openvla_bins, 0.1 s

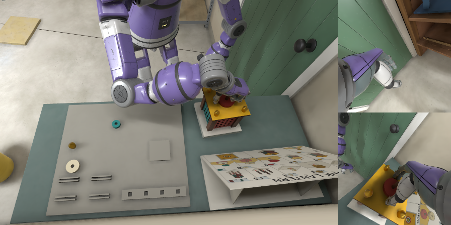R 210 -49 693, -1 47 88, 97 -21 12, 72, tips 15 3 125, 24 89 126, 6 89 126, -10 41 60. L 295 -125 1317, -10 44 89, -96 -26 2, 40, tips 15 -19 124, 21 -74 125, 4 -74 125, -12 -75 122. Base. Camera 1572, 2 -46 -89

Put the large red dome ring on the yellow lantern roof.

128 127 125 128 128 128 206 128 128 128 128 128 128 128 128 128 128 128 128 128 128 128 128 128 128 107 128 128 128 128 128 128 128 128 128 128 128 128 128 128 128
